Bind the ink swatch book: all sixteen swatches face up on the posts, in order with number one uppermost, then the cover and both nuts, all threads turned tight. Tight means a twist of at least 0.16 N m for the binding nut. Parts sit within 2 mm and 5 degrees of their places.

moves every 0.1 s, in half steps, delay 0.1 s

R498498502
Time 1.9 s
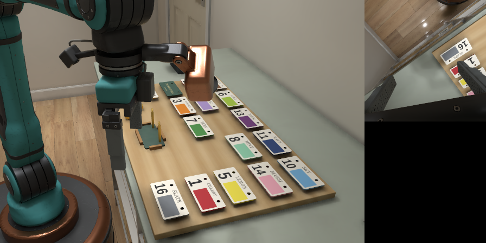C529 R475582376500600500511500599110

E490508
E464529
E430556
E400581
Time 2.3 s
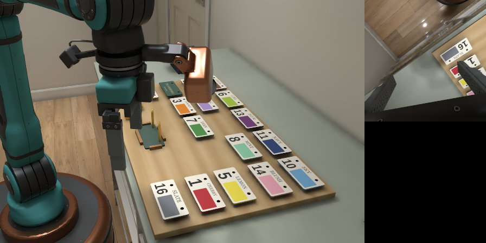C529 R475582376500600500511500599110

R498496502 E386592
E393587
E420565
hold
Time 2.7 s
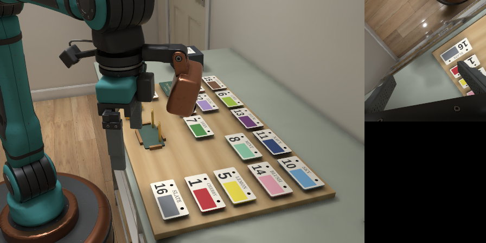C529 R475582376500600500511500599110

hold
hold
hold
hold
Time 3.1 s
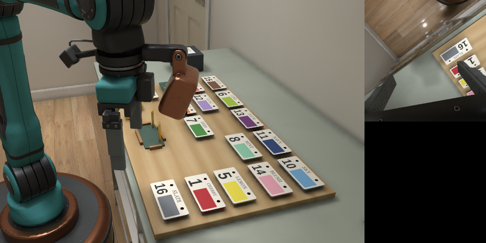C529 R475582376500600500511500599110

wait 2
R501502506500508500490
R503510512500518500481
R509524523500530500500
R513538532500540500490
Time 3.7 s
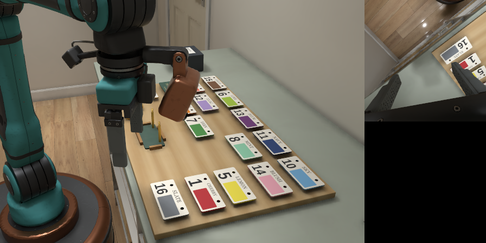C529 R475584377500600500519500598091

R519554545500548498500
R523566552500552498491
R525576557499552498500
R526578558500552500490
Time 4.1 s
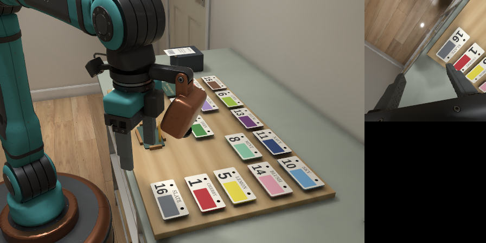C529 R479594384500600500545500589072

R527582558500552500500
R527584556500552500500
R526586555499552498500
R526586554499550498500
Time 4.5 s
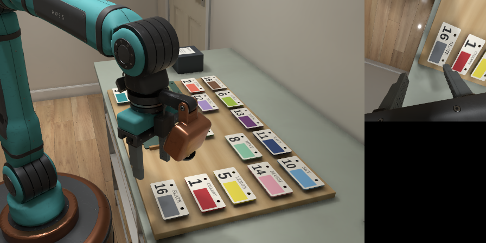C529 R484608393500600500569500573062

R524584552499550499500
R520582546500550500500
R517572539500552500500
R513560531500550500500
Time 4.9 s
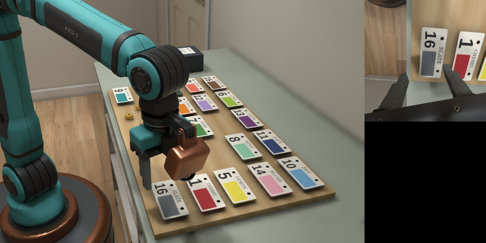C529 R487621400500600500586500550062

R509544524500544500500
R505528516501534498500
R502514510501522498500
hold
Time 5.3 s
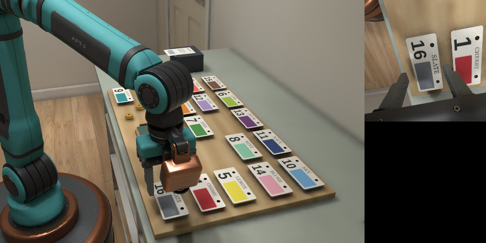C529 R489628403500600500595500531062

hold
hold
R498498501
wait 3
R497494503
hold
hold
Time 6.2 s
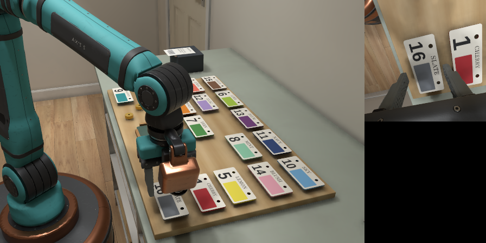C529 R489628403501600500596500529062

hold
hold
R499508502
R501518502499500502500
R501528502
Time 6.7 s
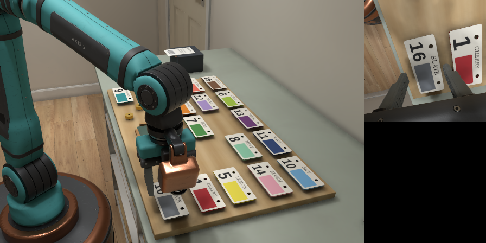C529 R489629404500600500596500529062

R501532502
R499528502
R499520502
hold
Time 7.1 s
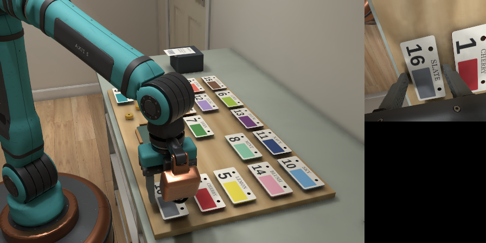C529 R489634404500600500596500529062

hold
hold
R498496501500500500482
hold
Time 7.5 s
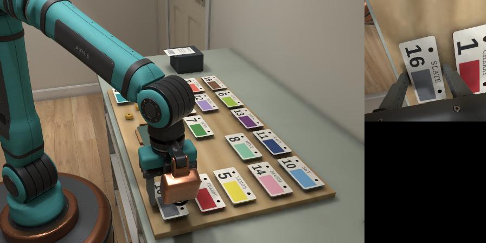C529 R489634404500600500596500529061

hold
hold
R499498504
hold
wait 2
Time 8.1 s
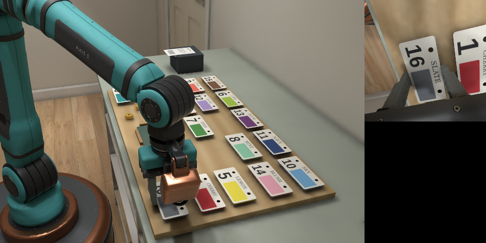C529 R489634404499600500596501529054

R499482502
R498466506
R493442529
R486428559
R477428595
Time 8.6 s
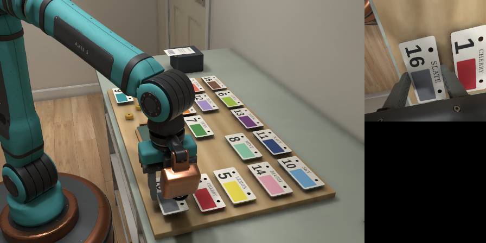C529 R489629406500600500596500529054

R471436621
R468454639
R466466646
R465478650
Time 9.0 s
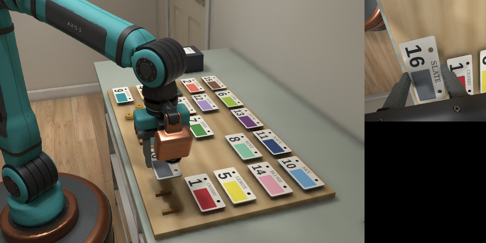C529 R485620421500600499596501529054

R464488652
R464494652
R466498651
R467500643
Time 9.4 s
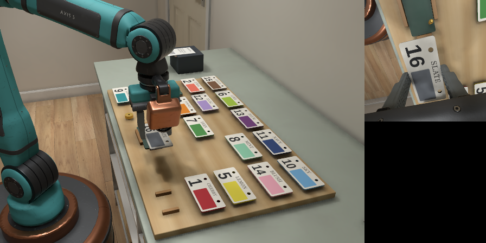C529 R480618445499600499596501529054

R469502629502500499500
R475502601
R482500572
R492500541
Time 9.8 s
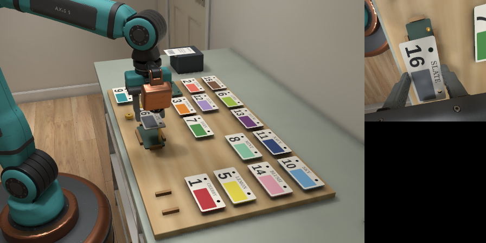C529 R475618468500600499596500529054

hold
hold
R498498501
hold
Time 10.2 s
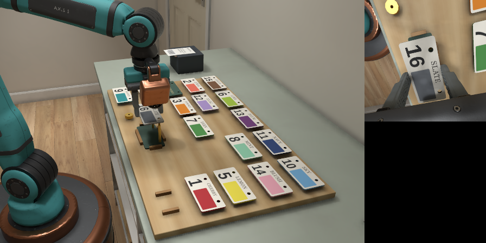C529 R474618472500600500596500529054

hold
R499502502
R499508502
R499516502
R498524501
R498528499
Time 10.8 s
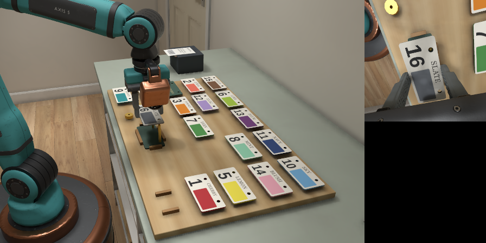C529 R474619472500600500596500529054

R498532499
R500536500
R498540501
R499542502
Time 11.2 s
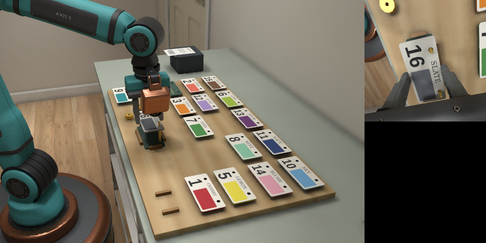C529 R474625472500600500596500529054

R498542499
R498536499
R498526499500500500510
R498514501500500500508
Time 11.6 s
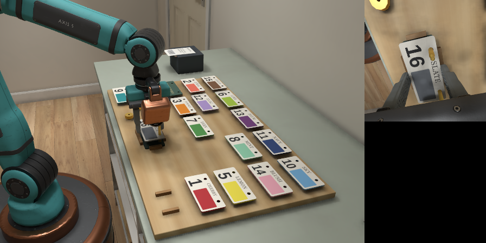C529 R474632472500600500596500529054

hold
hold
hold
hold
R498486499
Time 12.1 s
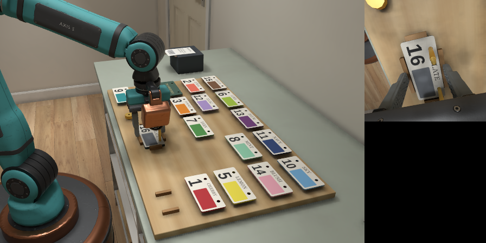C529 R474634472500600500596500529062

R499468502
R503440509
R510418522
R524418543
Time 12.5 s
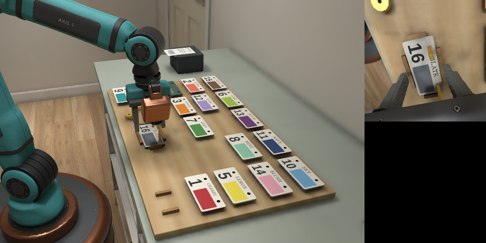C529 R475626473500600500596500529062

R536434566
R550462589
R561482607500500500500
R567496617
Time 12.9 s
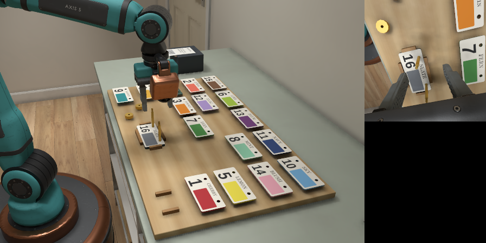C529 R481618483500600500596500529062

R569502624
R569506624
R570508626
R571510624
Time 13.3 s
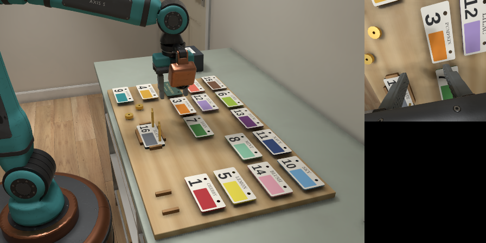C529 R492619502500600499596501529062

R571512624
R571514624
R571516624
R571518624
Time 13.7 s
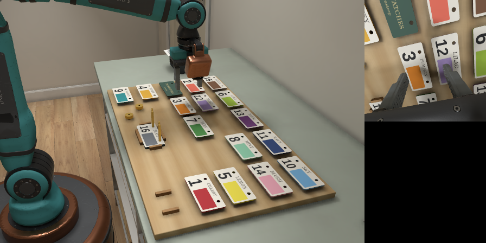C529 R505621525500600499596500529062

R569518622
R569520622
R568522619
R564522612
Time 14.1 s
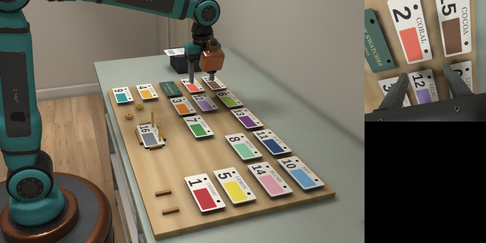C529 R515624542500600499596500529062

R556520599
R542516576
R528510551
R515504527
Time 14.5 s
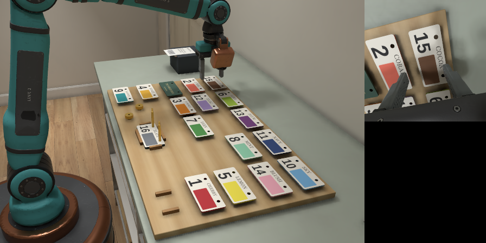C529 R524628558500600499596500529062

hold
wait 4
R499498498
R499498496
hold
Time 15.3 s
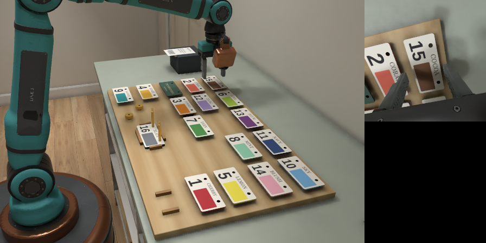C529 R526628560500600500596500529062

hold
hold
hold
R498506499
R499516502
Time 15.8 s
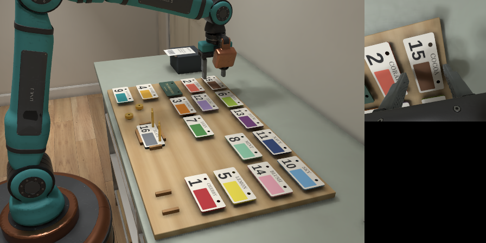C529 R526628560500600500596500529062

R499526502
R499530502
R498526499
R498518499
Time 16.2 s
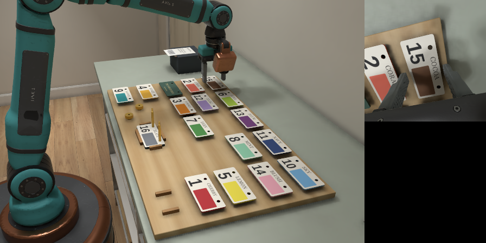C529 R526633560500600500596500529062

hold
hold
hold
R499498498500500500482
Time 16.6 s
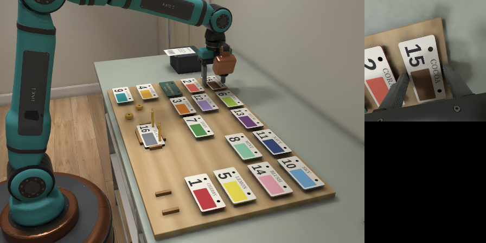C529 R526635560500600500596500529062

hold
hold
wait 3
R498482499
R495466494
